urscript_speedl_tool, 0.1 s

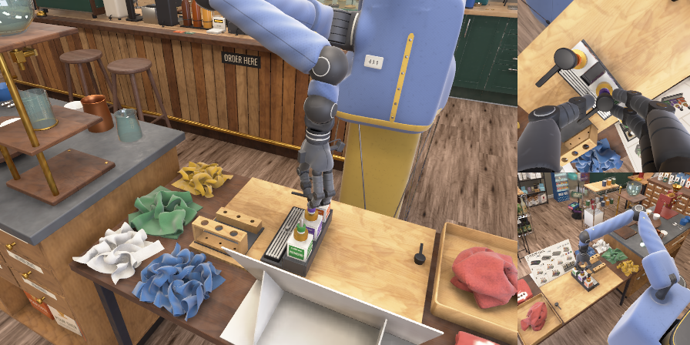R 141 613 789, -1 100 -2, 37 -2 -93, 27, tips 0 -27 176, 15 23 177, -15 22 178. Base. Camera 803, -1 56 83, 100 1 0

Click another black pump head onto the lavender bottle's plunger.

speedl(in_tool([0.003, -0.002, -0.003, 0.00, 0.00, 0.00]), a=5)
rq_move(191)
set_thumb([0.000, 0.000, 0.000])
set_index([0.000, 0.000, 0.000])
set_middle([0.000, 0.000, 0.000])
set_base([0.000, 0.000, 0.00])
